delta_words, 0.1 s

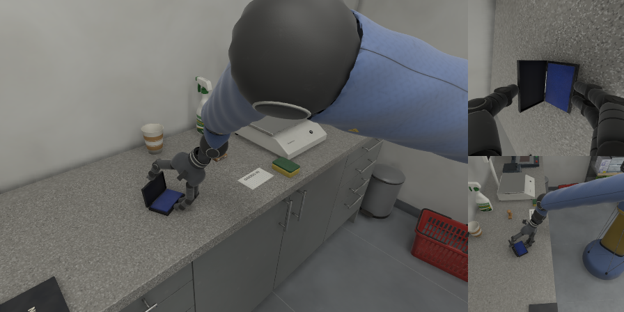R -196 571 712, -59 78 22, 73 63 -27, 103, tips 0 -64 177, 15 62 178, -15 62 178. Camera 629, 2 52 85, 100 -3 0

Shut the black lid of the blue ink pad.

R right 3 down 3 near 1 tipaway 1 tipleft 3 close 7t500504500i500497500m500497500
